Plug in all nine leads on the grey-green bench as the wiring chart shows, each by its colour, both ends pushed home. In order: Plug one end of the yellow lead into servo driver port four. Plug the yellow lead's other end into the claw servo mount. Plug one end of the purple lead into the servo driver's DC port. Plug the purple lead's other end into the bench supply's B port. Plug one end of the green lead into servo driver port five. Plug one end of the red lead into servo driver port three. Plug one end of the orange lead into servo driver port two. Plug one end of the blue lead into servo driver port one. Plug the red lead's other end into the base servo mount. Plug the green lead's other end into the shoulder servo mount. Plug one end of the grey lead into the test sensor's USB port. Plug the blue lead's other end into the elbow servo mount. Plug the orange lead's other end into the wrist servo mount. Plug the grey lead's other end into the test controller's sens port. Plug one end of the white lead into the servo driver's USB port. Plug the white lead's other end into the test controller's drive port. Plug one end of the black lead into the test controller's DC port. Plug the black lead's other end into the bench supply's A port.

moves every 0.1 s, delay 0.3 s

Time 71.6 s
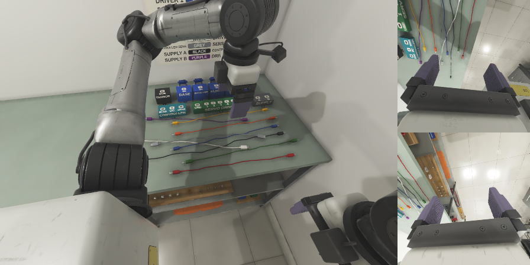C552 R549581255500600500519500402094e571547177 L519566328500600500518500402094e457545374 E580552

hold
R500497500 L500498500
R500491500e500491500 L500491500e500491500
R500482500e500482500 L500482500e500482500
R501475500e500476500 L500475500e500476500
R501472500e499475500 L500472500e501475499
R500476500e499477500 L500475500e500477499
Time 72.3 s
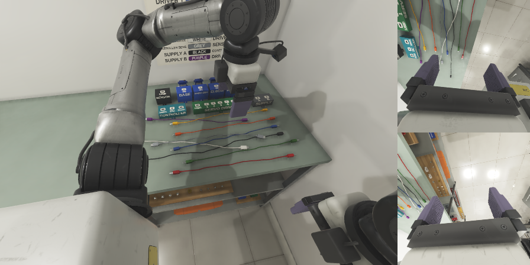C552 R549580255500600500519500402094e571547177 L519565328500600500518500402094e457546374 E580552

R499481500e500480500 L500480500e500480500
R499481500e500480500 L500481500e500480500
R500480500e500480500 L500481500e500480500
R501486500e501484500 L500486500e500483501
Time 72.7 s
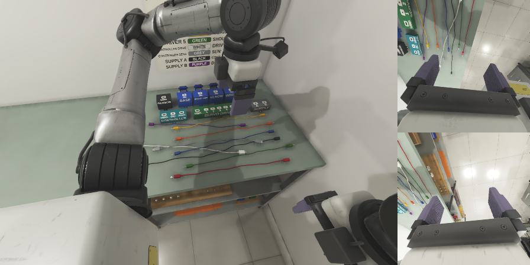C552 R549578255500600500518500402094e570546177 L519563328500600500518500402094e457545374 E580552

R500495500
L500500500
hold
hold
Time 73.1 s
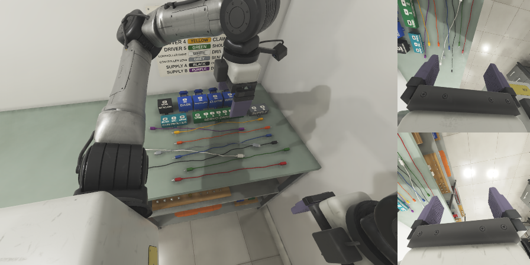C551 R549580255500600500519500402094e571547177 L519565328500600500518500402094e457546374 E580552

hold
B500500501
B500500505
B501500511
B501500518
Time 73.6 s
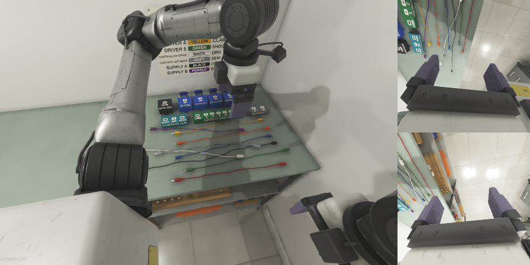C552 R549581255500600500519500402094e571547177 L519566328500600500518500402094e457545374 E580552

B502500526
B502500533
B502500539
B502500545
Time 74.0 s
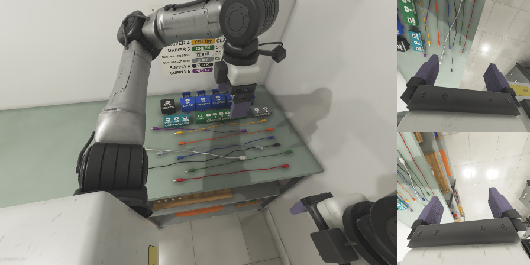C552 R549581255500600500519500402094e571547177 L519566328500600500518500402094e457545374 E580552

B503499551
B504499557
B504500562
B505499567
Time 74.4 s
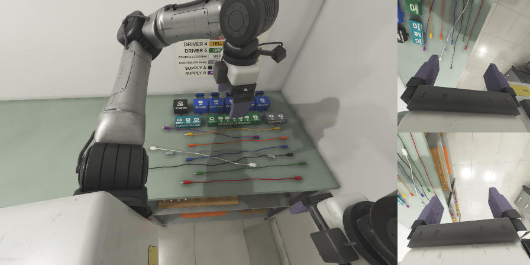C552 R549581255500600500519500402094e571547177 L519566328500600500518500402094e457545374 E580552

B505498572
L500500499 B505498576
B505498579
B506498582
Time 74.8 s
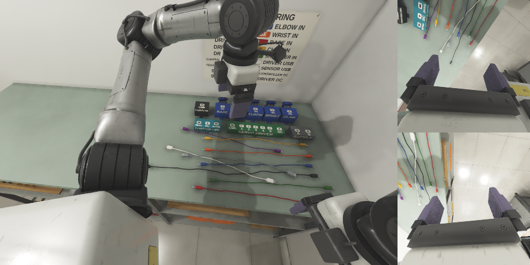C551 R549581255500600500519500402094e572547180 L519566328500600500518500402094e453545374 E580552

B506497585
B506496587
B506496588
B506496589
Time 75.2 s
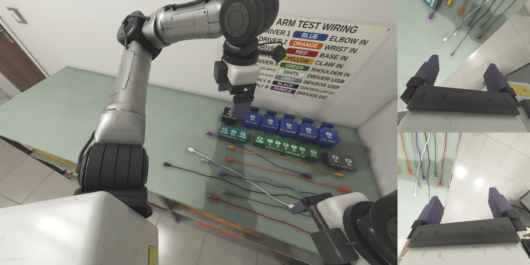C552 R549581255500600500519500402094e571547177 L519566328500600500518500402094e457545374 E580552

B505495590
B505495590
B505495589
B504495588
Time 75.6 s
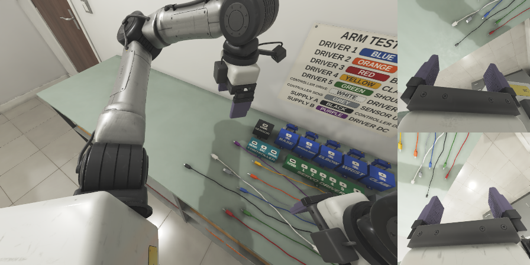C551 R549580255500600500519500402094e572547180 L519566328500600500518500402094e452545374 E580552

B503494585
B503494583
B503495580
B502495577
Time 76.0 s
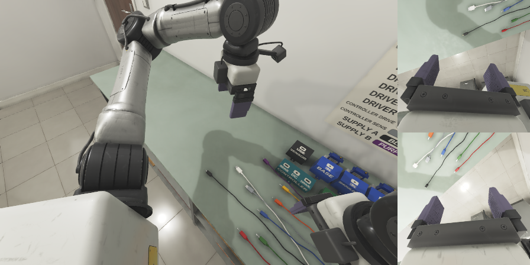C551 R549580255500600500519500402094e571547177 L519566328500600500518500402094e457545374 E580552

B502495573
B502495569
B501496564
B500497559
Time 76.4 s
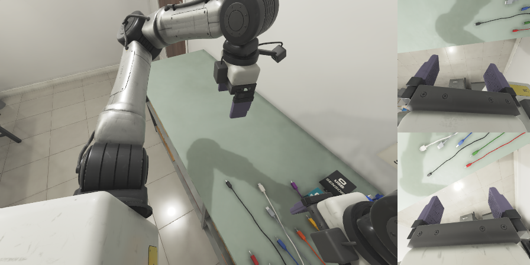C551 R549580255500600500518500402094e571547177 L519566328500600500518500402094e457545374 E580552

B500497553
B500497547
B501497541
B501498535
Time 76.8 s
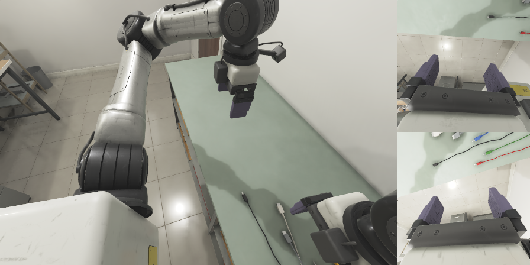C552 R549580255500600500518500402094e571547177 L519566328500600500518500402094e457545374 E580552

B500498528
B499499521
B500499514
B500500507
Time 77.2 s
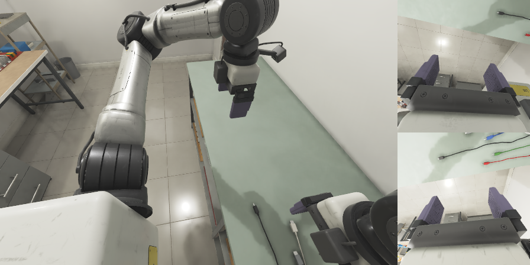C552 R549580255500600500518500402094e571547178 L519566328500600500518500402094e455545374 E580552

hold
hold
hold
hold
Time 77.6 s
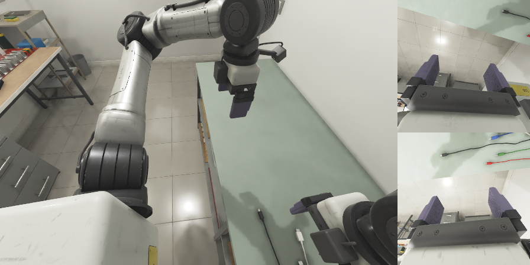C552 R549581255500600500518500402094e571547177 L519566328500600500518500402094e457545374 E580552

E497500
E482500
E457500
E425500
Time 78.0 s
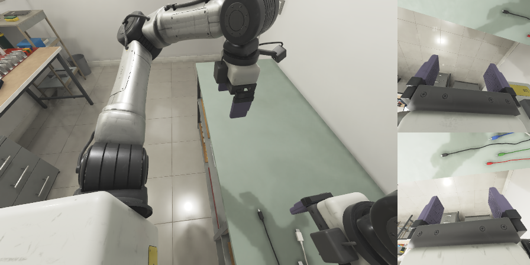C552 R549580255500600500519500402094e571547177 L519566328500600500518500402094e457545374 E580552

E394501
E367501
E347501
E335501
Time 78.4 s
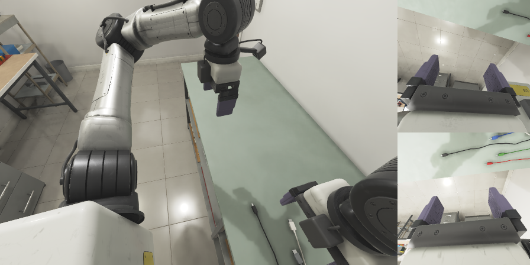C552 R546581261500600500532500405094e577547187 L506566330500600500532500405094e438545367 E572552

E332501
E339501
E354500
E378500
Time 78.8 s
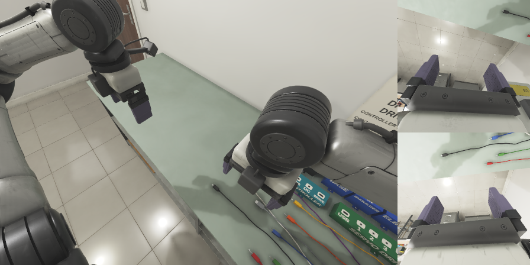C552 R521580282500600500579500439094e589547238 L450565317500600500579500439094e373545310 E538552

E407500
E442500
hold
hold
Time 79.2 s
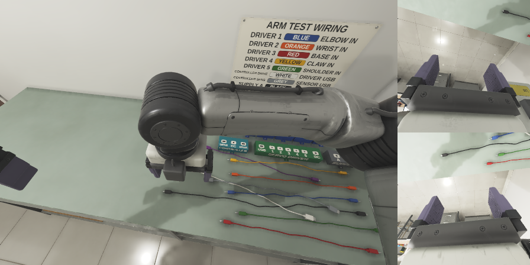C552 R484580285500600500600500503094e564546294 L407565267500600500600500503094e352545212 E499552

hold
hold
hold
hold
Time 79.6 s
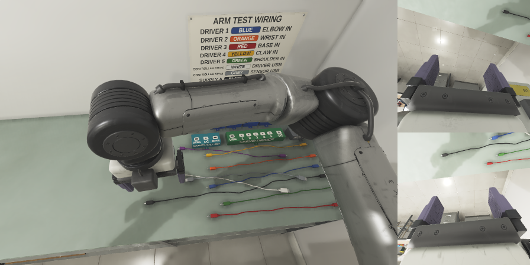C552 R476580282500600500598500517094e554546303 L403565253500600500598500517094e356545191 E490552

R503503506500500500460
R508507514500500500460
R514512527500501500460
R519517536
R524523546500501500460
R528527552500502500460
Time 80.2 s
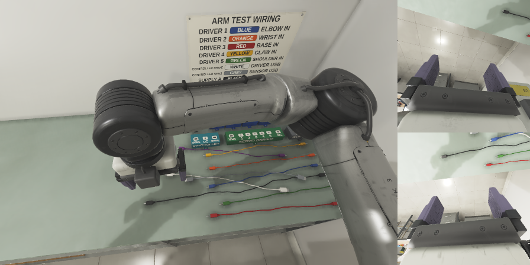C552 R477582285500600500598500518094e556548303 L402565252500600500598500518094e356545190 E490552

R529530555500502500460
R529532554500502500463
R528533553
R528533553501502500500e518517499
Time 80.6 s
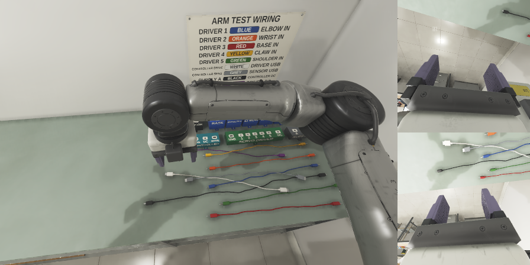C552 R486590302500600500599500516064e568555305 L402565252500600500598500518094e356545190 E490552

R528534553501502500500e516514498
R527533551501502500500
R523530544
R518525535500501500500
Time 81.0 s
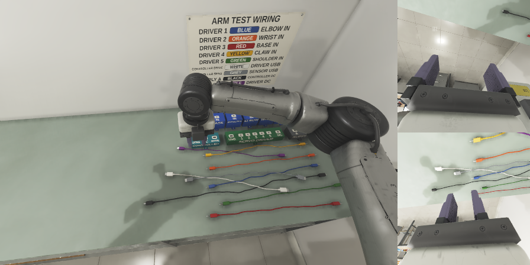C552 R498604324500600499599500513028e577565305 L402566252500600500598500518094e356545190 E490552

R513518525
R508512516
R503505509501500500500
R501502504
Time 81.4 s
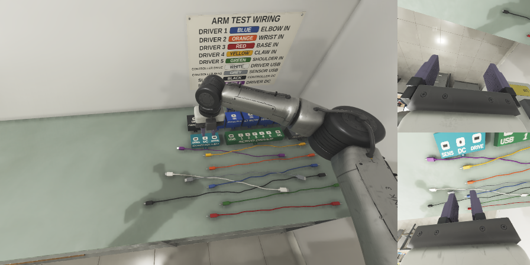C552 R508616343500600499599500511027e580570304 L402565252500600500598500518094e356545190 E490552

hold
hold
R507502500
R516504500
